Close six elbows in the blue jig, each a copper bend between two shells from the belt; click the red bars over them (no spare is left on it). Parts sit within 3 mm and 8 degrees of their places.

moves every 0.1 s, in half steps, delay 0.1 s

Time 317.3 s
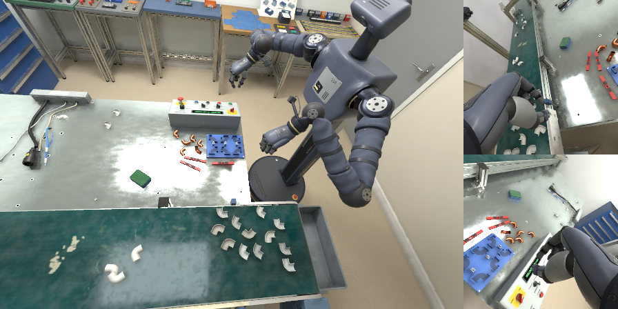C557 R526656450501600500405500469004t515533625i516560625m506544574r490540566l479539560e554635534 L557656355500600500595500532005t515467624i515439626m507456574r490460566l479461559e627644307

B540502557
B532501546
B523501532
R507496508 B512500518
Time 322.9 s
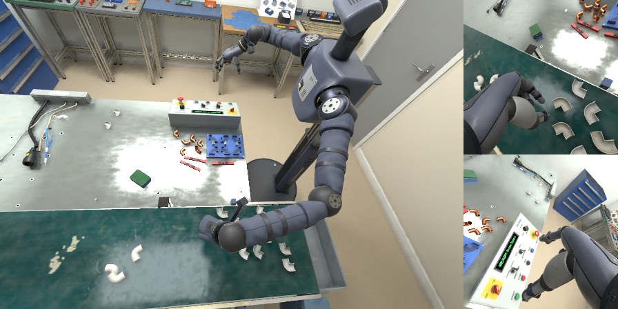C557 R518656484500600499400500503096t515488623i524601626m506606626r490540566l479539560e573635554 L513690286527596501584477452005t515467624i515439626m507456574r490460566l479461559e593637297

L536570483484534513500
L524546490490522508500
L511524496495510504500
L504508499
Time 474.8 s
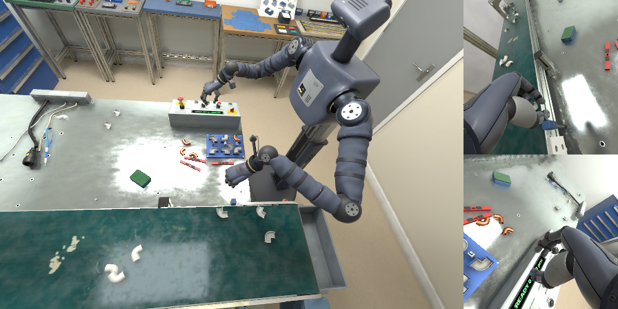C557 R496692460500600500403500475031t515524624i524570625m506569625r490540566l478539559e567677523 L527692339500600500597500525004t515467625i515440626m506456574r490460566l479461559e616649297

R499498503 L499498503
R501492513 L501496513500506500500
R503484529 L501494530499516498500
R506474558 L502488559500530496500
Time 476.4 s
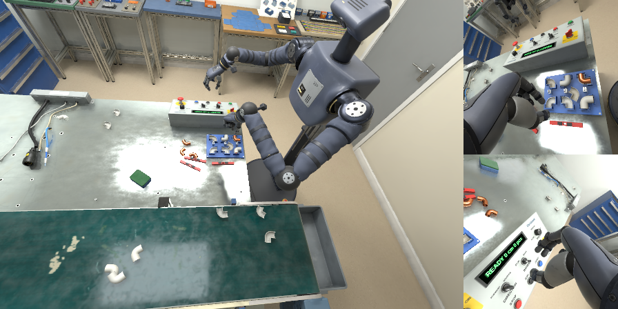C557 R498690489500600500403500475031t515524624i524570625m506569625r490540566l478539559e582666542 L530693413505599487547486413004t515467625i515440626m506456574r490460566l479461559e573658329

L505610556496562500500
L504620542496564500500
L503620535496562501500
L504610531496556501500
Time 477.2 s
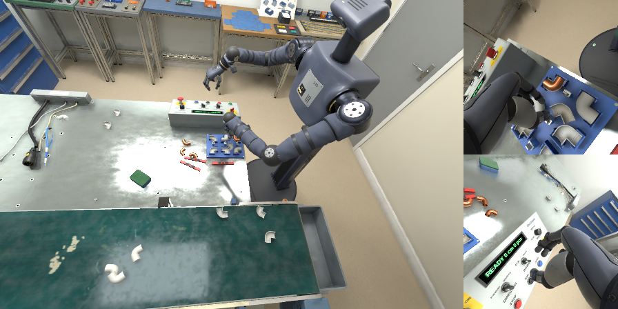C557 R498690489500600500403500475031t515524624i524570625m506569625r490540566l478539559e582666542 L531736433491597480466478409004t515467625i515440626m506456574r490460566l479461559e567668359

hold
hold
hold
hold
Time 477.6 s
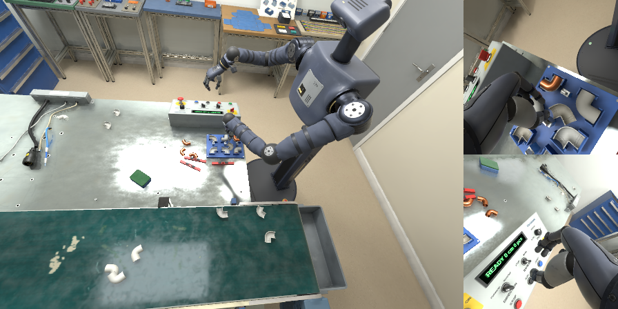C557 R498690489500600500403500475031t515524624i524570625m506569625r490540566l478539559e582666542 L531738434489597480462478410004t515467625i515440626m506456574r490460566l479461559e567668360

L500500500
hold
hold
R501500502
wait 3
L499504498
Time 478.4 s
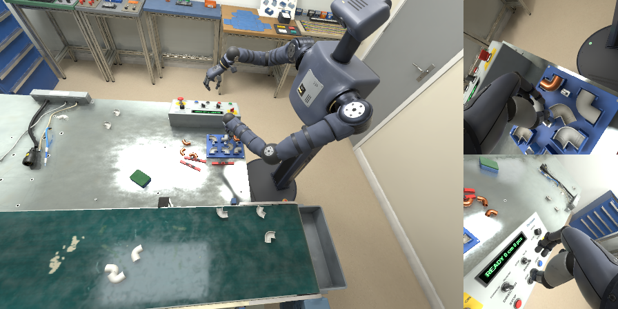C557 R498690489500600500403500475031t515524624i524570625m506569625r490540566l478539559e582666542 L531739434489597480462478410004t515467625i515440626m506456574r490460566l479461559e567668360

L497512497
L497526497
L499538498
L502536499498500501500
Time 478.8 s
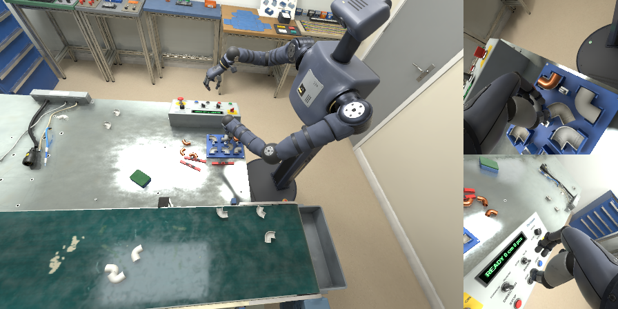C557 R498690489500600500403500475031t515524624i524570625m506569625r490540566l478539559e582666542 L530743433489597480462478410004t515467625i515440626m506456574r490460566l479461559e568669361

L502524499
L500514500500500500500
L500510500t501494500i501506500
L500506500t500493500i501507500
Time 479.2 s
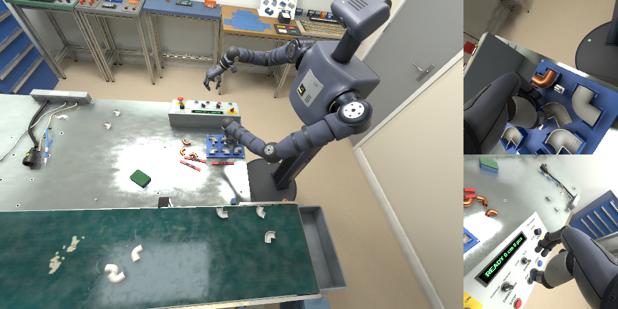C557 R498690489500600500403500475031t515524624i524570625m506569625r490540566l478539559e582666542 L530748433490597480462477410004t515467625i515440626m506456574r490460566l479461559e569671364

Lt500494500i501507500
Lt500494499i501505499
Li501505499m500500499r500499499
L500502500m500500498r500499498l500500499
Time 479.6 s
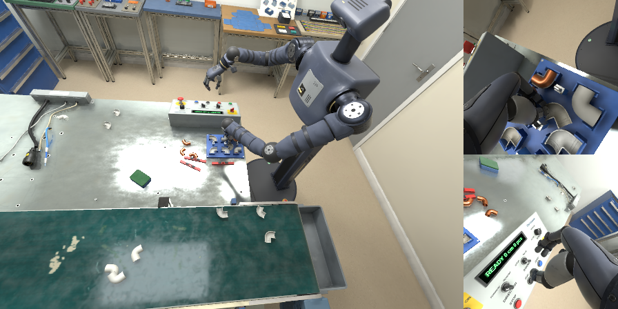C557 R498690489500600500403500475031t515524624i524570625m506569625r490540566l478539559e582666542 L530748433489597480462477410000t515460625i517447626m506456574r490460566l479461559e569671364

R501500497t500495500i500504500m500505500 L500498500m500500497r500500498l500500498
R501502491492498497500 L500476500r500500498
R500502483484498492500 L499454498499496498500r500500498e487482479
R500506468470498484500 L493450494501476487500e488480481
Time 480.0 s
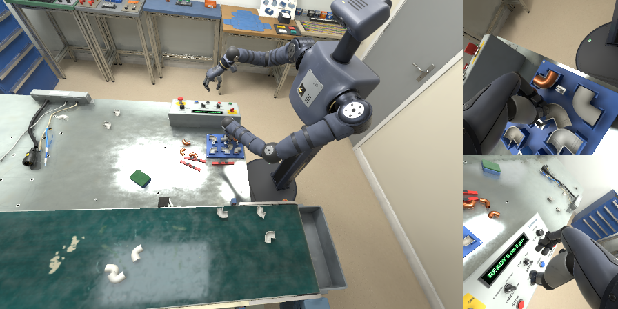C557 R498690488502600496403501474039t515520624i524573625m506574625r490540566l478539559e582667542 L530745434490597480462477410000t515461625i517447626m506456571r490460564l479461558e569671363

R499510451457496474500 L487458490503454475500
R500514435447496465500 L481468484501442470500
R501516426440500459500 L477476479500438468500
R501514422441504455500e475546439 L474482474502436467500
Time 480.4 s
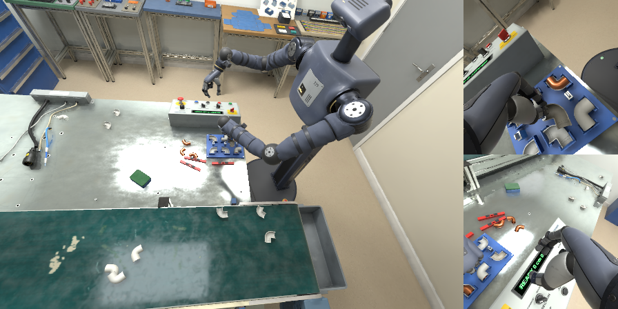C557 R499692474524590463406513470040t515519624i524574625m506574625r490540566l478539559e579671536 L528736431515597481492482402000t515461625i517447626m506456571r490460563l479461557e567668360

R501514418444506452500 L475486469503438464500
R504512414449510447500 L474486467502438462500
R503510412452514446500 L475484469500440463500
R501512411458520444500 L477484470500440463500
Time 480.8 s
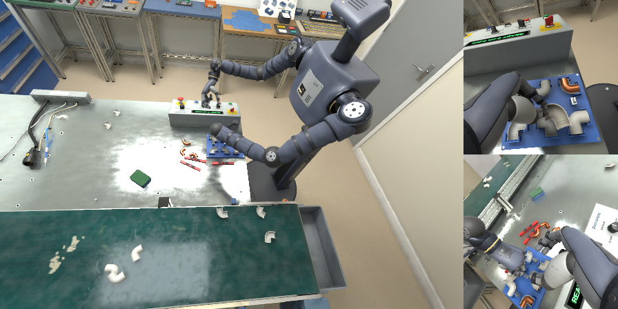C557 R501694455549552430413535466040t515519624i524574625m506574625r490540566l478539559e573681522 L523732425547588498534480408000t515461625i517447626m506456571r490460563l479461557e568668357

R497516413462526442500 L478482472501440461500e501494480
R491518413465530441500 L480480471501442459500
R488520416470532441500 L480478471501442459500
R482520428477532449500 L482478473502442458500
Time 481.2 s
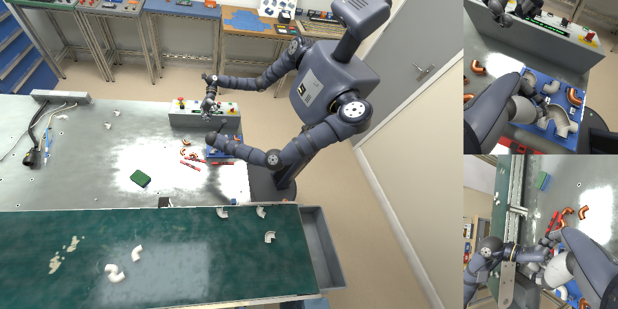C557 R499696434545506411429562467040t515519624i524574625m506574625r490540566l478539559e573688507 L519727420566571525563465431000t515461625i517447626m506456571r490460563l479461557e568667352

R479518442482530455500 L485478474502444458500
R482512460487524468500 L485478474502444456500
R488508477493514481500 L486476476503444454500
R494504491497506493500 L488476475503446454500
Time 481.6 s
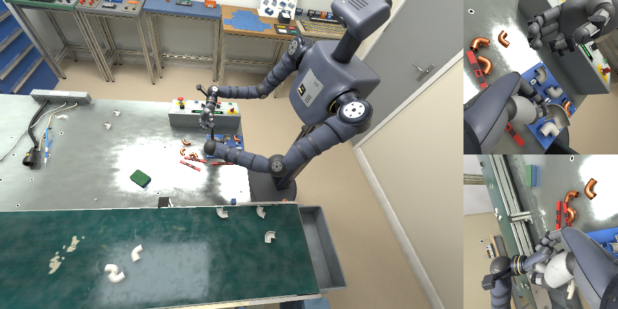C557 R495698422525483405443577471040t515519624i524574625m506574625r490540566l478539559e575692495 L516722415568547556572443461000t515461625i517447626m506456571r490460563l479461557e571668347

L490476474503446454500t502496499i500503499m500500499l500499499e519500462
R500500500 L490474476505446453500e521500461
L490474476507448452500e523502465
L490474476507448452500
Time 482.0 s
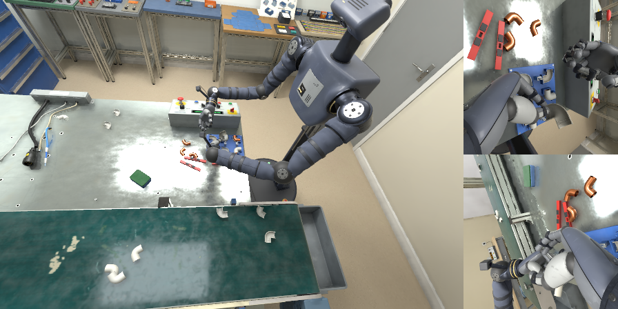C557 R494698422524482405444578471040t515519624i524574625m506574625r490540566l478539559e576692494 L513715410551522583558419486000t516461625i517448626m506456570r490460563l479460556e576669339

L491474478506448450500
L494472479508450449500
L494472479510450449500
L492472480510450449500
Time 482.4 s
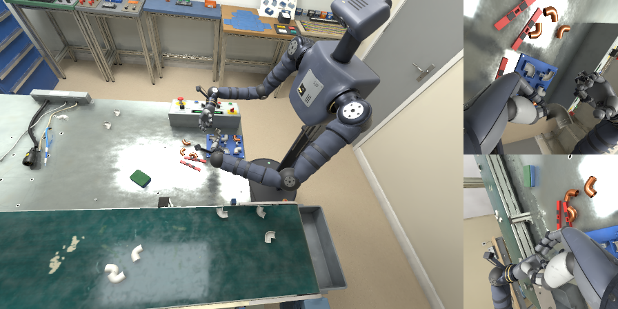C557 R494698422524482405444578471040t515519624i524574625m506574625r490540566l478539559e575693494 L510708406519504598526403498000t516461625i517448626m506456570r490460563l479460556e581669331

L492472480510452449500
L493472481509456453500
L494476485508464460500
L496484491506474472500
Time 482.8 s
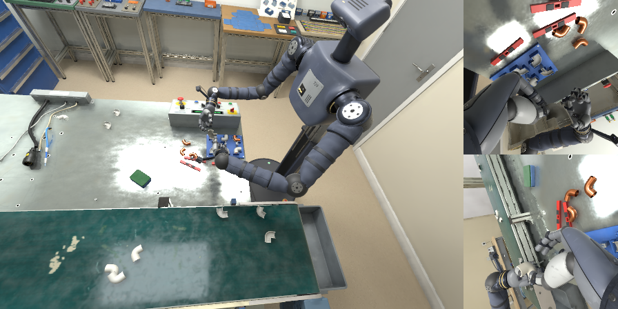C557 R494698422524482405444578471040t515519624i524574625m506574625r490540566l478539559e575692494 L506702402484496599491401495000t516461625i517448626m506456570r490460563l479460556e587669325

L498490494504484483500
L499496496503494492500
L500498500
hold
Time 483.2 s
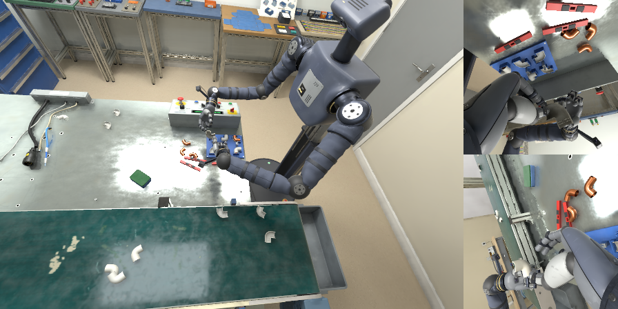C557 R494698422524482405444578471040t515519624i524574625m506574625r490540566l478539559e575692494 L506700400474496596480403490000t516461625i517448626m506456570r490460563l479460556e588668323

hold
Lt500496498
hold
R504496488500502500500 L501502502501498502500
R511490468499504498500 L500504506504498505500e504502499
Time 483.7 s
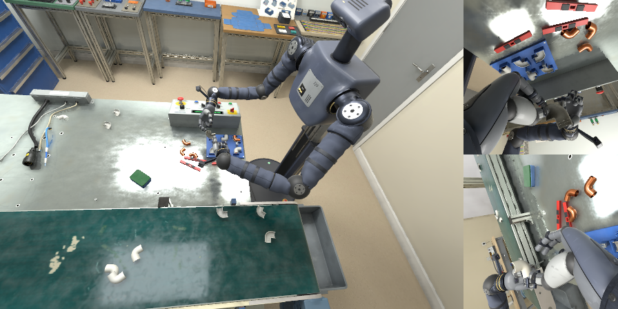C557 R494698422523482404444578472040t515519624i524574625m506574625r490540566l478539559e575693494 L506700401474496596480402490000t515461625i517448626m506456570r490460563l479460556e588668323

R514488460 L499504518504498505500
R509492468 L492500533
R503494481e499500503 L490498539
R501498491 L490498530
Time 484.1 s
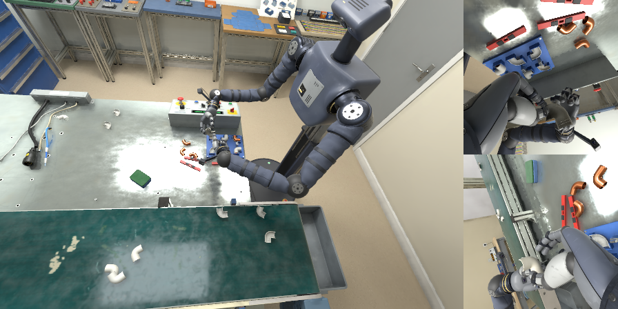C557 R496696414522481404444578472040t515519624i524574625m506574625r490540566l478539559e577694491 L505700406473493596483402488000t515462624i517448626m506456570r490460563l479460556e588669325

R500500496t500506500i500493500m500492500 L495498519
R502498495i500491500m500490500 L498500512
R502498495t500505500i499496500m500496500 L500500506
Rt500504500i499497500m500497500 L500500504
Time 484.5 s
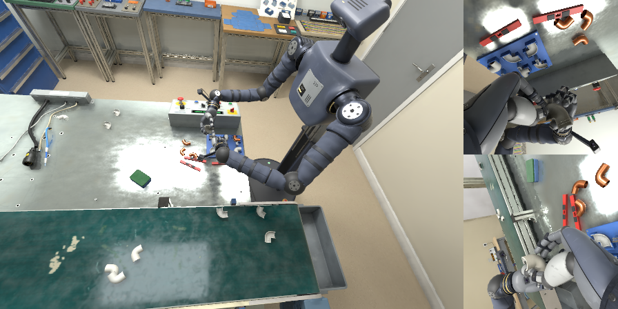C557 R496696413522481404444578472027t515524624i524567625m506566625r490540566l478539559e577693492 L503700410473493596483402488000t515462624i517448626m506456570r490460563l479460556e585670327

Rt500504500
Rt500501500i500501500m500499500
Rt500502500i500499500m500498500r500500499l501500499
Rr500500498l501500498
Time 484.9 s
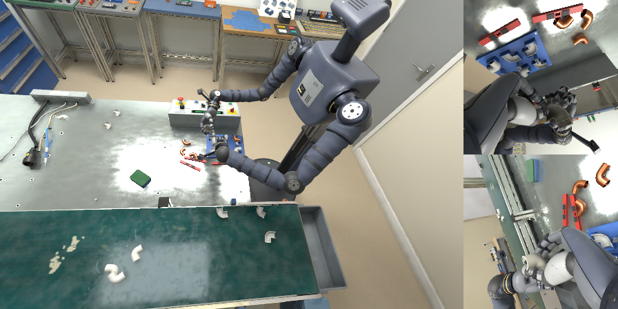C557 R496696413522481404444578472024t515527624i523566625m506566625r490540566l478539559e577694492 L503700410473493596483402488000t515462624i517449626m506456570r490460563l479460556e585670328

hold
Rt500503499i500498500m500498499r500501498
hold
Rl500501499
hold
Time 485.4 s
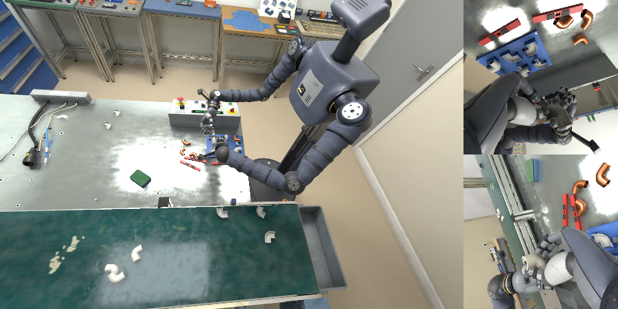C557 R496696413522481404444578472021t515528624i523564625m507564625r491541563l479539557e577694492 L503700410473493596483402488000t515462624i517449626m506456570r490460563l479460556e585670328

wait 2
Lt500497500i500501500
Lt500499500i500499500
Lt500501500
Lt500503499i500498500
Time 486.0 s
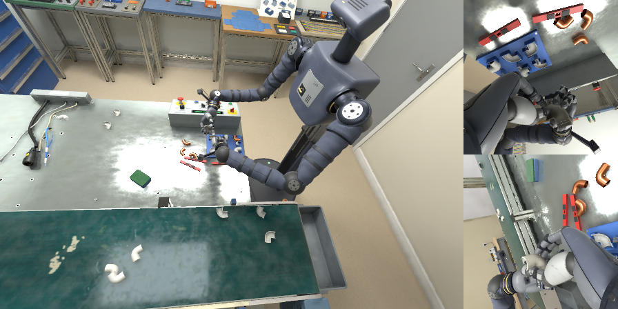C557 R496696413522481404444578472021t515528624i523564625m507564625r491541563l479540557e577694492 L503700410473493596483402488000t515462625i516447626m506456570r490460563l479460556e585670328

Lt500504499i499496500
hold
Lt500500501i499496500m500500502r500500501l500500501
Lt500498500i500498500r500500502l500500502
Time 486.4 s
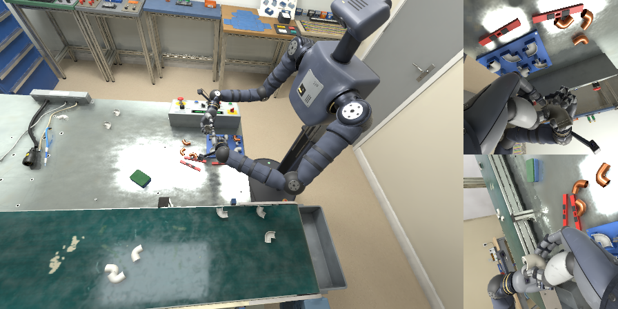C557 R496696413522481404444578472021t515528624i523564625m507564625r491541563l479540557e577694492 L503700410473493596483402488001t515466624i516444626m506456570r490460563l479460556e585670328

R501500502 L502500499t500498500m500500502
R500500504 L503500497m500500502r500500502
R499502513 L504500488l500501501
R494504524 L507500475
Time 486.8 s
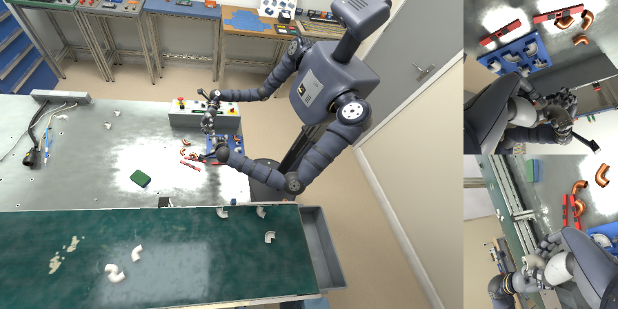C557 R496696414522481404444578472021t515528624i523564625m507564625r491541563l479540557e577693492 L504700410473493596483402488000t515464624i516442626m506456573r490460565l478460558e585670328

R493506535 L510502466r500500501
R489508543 L513502456
R496506538504498500500 L511502463m500500501
R509498522510492503500
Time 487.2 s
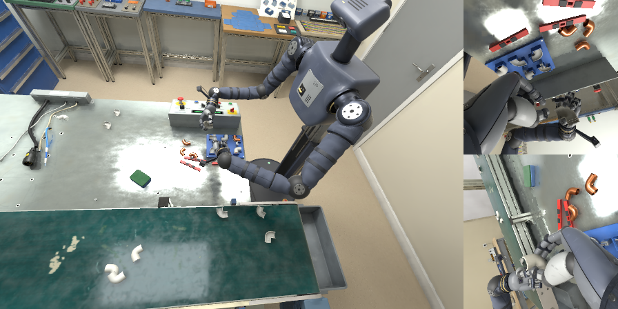C557 R495698422522482404444578472021t515528624i523564625m507564625r491541563l479540557e576693495 L506701401472493596483402488000t515464624i516442626m506456574r490460566l478461559e589669324

R525490514519482505500
R541482516530472511500
R557478522539462517500
R568478524546454523500
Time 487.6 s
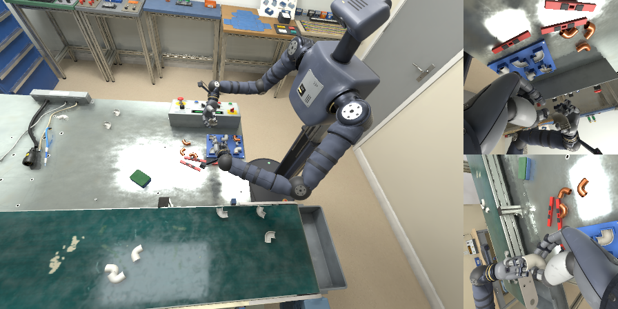C557 R502696426538501407443579478021t515528624i523564625m507564625r491541563l479540557e574690503 L506701401473493596483402488000t515464624i516442626m506456574r490460566l478461559e590669323

R575484526548450528500
R577490525548450533500t501502500
R574508522544448539500
R568530518539448543500
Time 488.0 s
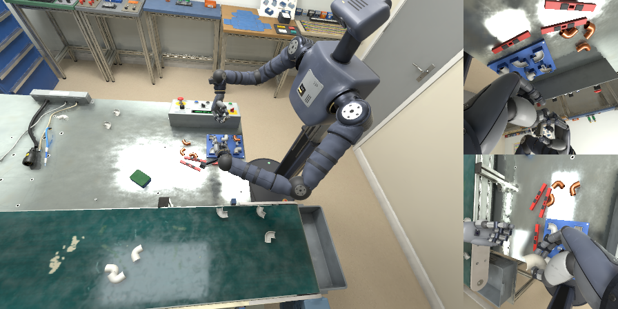C557 R519695432562543434433572483021t515528624i523564625m507564625r491541563l479540557e568683514 L506701401473493596483402488000t515464624i516442626m506456574r490460566l478461559e590669323

R559550513535450544500
R548564511529450546500
R540572508525448550500
R536576505519450553500
